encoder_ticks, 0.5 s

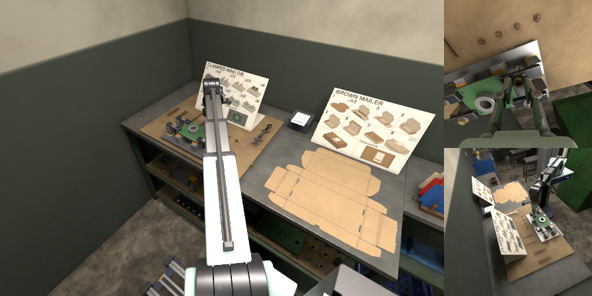R joints 51 96 131 131 0 -96 -122, 505 -555 131, 0 0 -100, -95 31 0, 24. Torso joints 658. Base. Camera 1 102 792, 41 -59 -70, -83 -56 0
2624,3136,131,131,2049,957,655,24,658,0,0,2048

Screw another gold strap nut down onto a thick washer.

2624,3136,131,131,2048,958,509,12,658,0,0,2048
